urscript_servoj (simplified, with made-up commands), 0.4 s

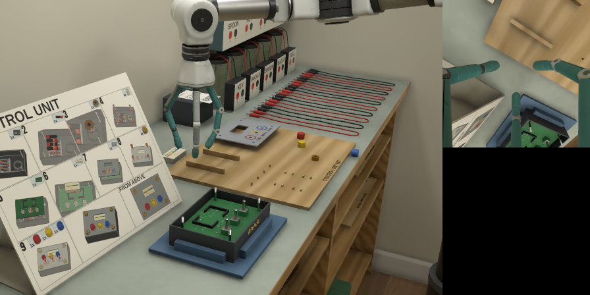R joints 76 13 -81 60 -104 88 46, 613 18 93, -2 0 -100, -100 -1 2, 61, tips 0 -37 200, 32 19 199, -32 18 200. Torso joints 458. Base. Camera 45 1179 616, 37 -85 -37, -91 -41 5
servoj([1.3251, 0.2335, -1.4164, 1.0483, -1.8187, 1.5408, 0.7941])
rq_move(167)
set_thumb([0.000, -0.037, 0.200])
set_index([0.032, 0.019, 0.199])
set_middle([-0.032, 0.018, 0.200])
set_torso([0.458])
set_base([0.000, 0.000, 0.0000])

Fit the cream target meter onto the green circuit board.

servoj([1.3298, 0.2199, -1.3967, 0.6692, -1.8139, 1.4544, 0.4357])
rq_move(166)
set_thumb([0.000, -0.036, 0.200])
set_index([0.031, 0.018, 0.200])
